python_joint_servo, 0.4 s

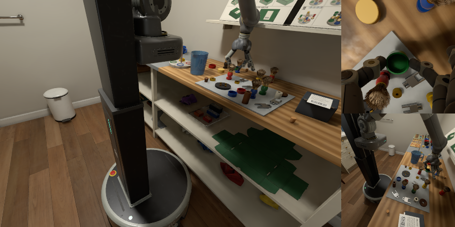R joints 1 50 2 88 -4 43 26, 703 32 932, 10 10 -99, 74 -67 0, 41, tips 0 -34 175, 30 97 176, 0 30 178, -30 108 171. Torso joints 864. Base. Camera -251 -608 1226, 47 69 -55, 84 -55 3
arm.servo_j([0.021, 0.869, 0.038, 1.530, -0.076, 0.753, 0.455])
arm.gripper.move(0.041)
arm.move_thumb(0.000, -0.034, 0.175)
arm.move_index(0.030, 0.097, 0.176)
arm.move_middle(0.000, 0.030, 0.178)
arm.move_ring(-0.030, 0.108, 0.171)
torso.move(0.864)
base.move(0.000, 0.000, 0.000)

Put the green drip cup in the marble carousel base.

arm.servo_j([-0.016, 0.724, 0.070, 1.567, -0.188, 0.888, 0.289])
arm.gripper.move(0.026)
arm.move_thumb(0.000, -0.023, 0.173)
arm.move_index(0.030, 0.095, 0.176)
arm.move_middle(0.000, 0.014, 0.173)
arm.move_ring(-0.030, 0.108, 0.170)
base.move(0.000, 0.000, -0.001)
